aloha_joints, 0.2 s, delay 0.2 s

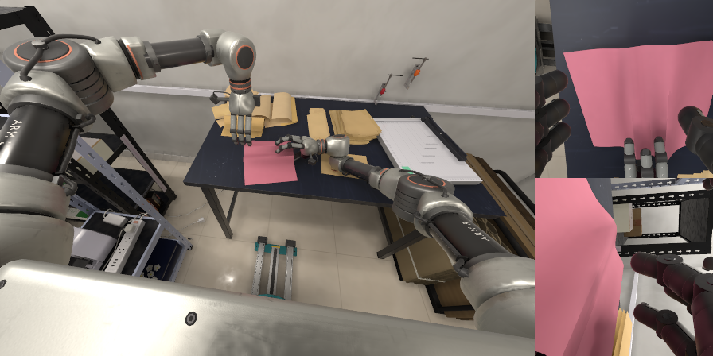R joints 64 15 -98 42 -2 68 62, 660 29 818, -14 98 -11, -2 10 99, 70, tips 0 -49 145, 23 14 146, 0 39 146, -23 14 146. L joints 102 27 -102 74 -78 87 44, 620 150 929, 0 0 -100, 100 0 0, 85, tips 0 52 145, 23 -50 147, 0 -50 146, -23 -50 147. Torso joints 596. Camera 124 10 1319, 61 8 -79, 13 -99 0
[1.774, 0.479, -1.786, 1.283, -1.363, 1.510, 0.774, 0.67, 0.000, 0.052, 0.145, 0.023, -0.050, 0.147, 0.000, -0.050, 0.146, -0.023, -0.050, 0.147, 1.114, 0.265, -1.710, 0.729, -0.028, 1.182, 1.074, 0.56, 0.000, -0.049, 0.145, 0.023, 0.014, 0.146, 0.000, 0.039, 0.146, -0.023, 0.014, 0.146, 0.596]

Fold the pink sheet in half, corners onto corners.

[1.774, 0.479, -1.786, 1.283, -1.363, 1.510, 0.775, 0.68, 0.000, 0.052, 0.145, 0.023, -0.050, 0.147, 0.000, -0.049, 0.146, -0.023, -0.051, 0.146, 1.117, 0.205, -1.720, 0.649, -0.014, 1.204, 1.077, 0.56, 0.000, -0.049, 0.146, 0.023, 0.015, 0.146, 0.000, 0.039, 0.147, -0.023, 0.014, 0.146, 0.596]
